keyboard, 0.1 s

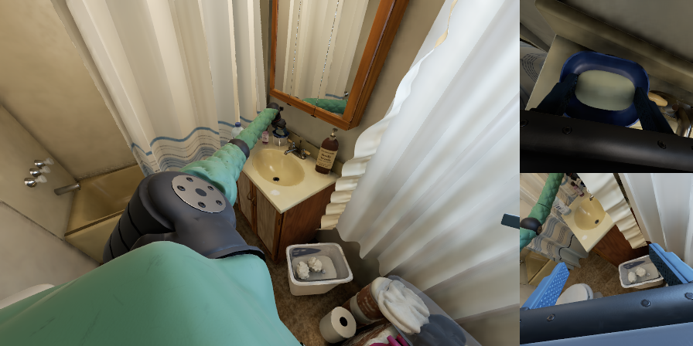R 497 284 173, -26 53 81, 94 33 8, 110. L 153 614 1158, 35 88 32, 68 0 -73, 77. Camera 1495, 0 66 75, 100 0 0

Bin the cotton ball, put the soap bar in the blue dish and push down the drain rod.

L> f1 w1 x4
